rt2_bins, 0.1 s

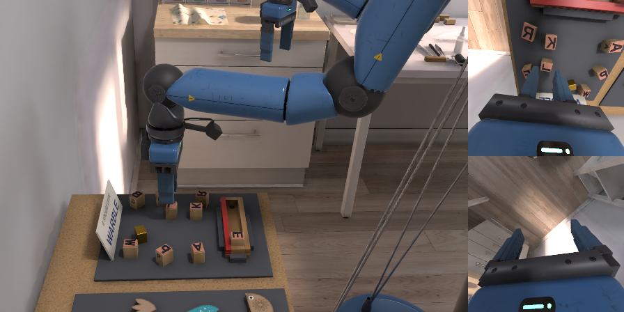R 514 -143 201, 0 0 -100, 0 100 0, 94. L 485 345 60, 0 0 -100, -49 87 0, 31. Base. Camera -34 998 651, 43 -74 -52, -85 -52 4

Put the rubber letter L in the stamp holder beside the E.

0 128 128 128 128 128 128 0 128 128 126 128 128 128 171 128 128 128
